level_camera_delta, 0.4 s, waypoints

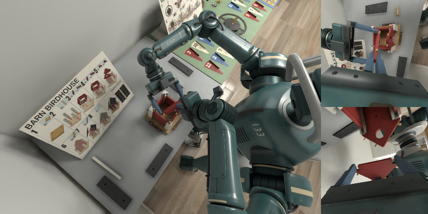R 105 582 250, 53 52 -68, 79 -1 61, 110. L 129 533 218, -31 86 41, 53 52 -68, 7. Base. Camera 819, 9 92 37, 99 -10 0

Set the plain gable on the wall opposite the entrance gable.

R504487529 L500500500500500500493 B500500500
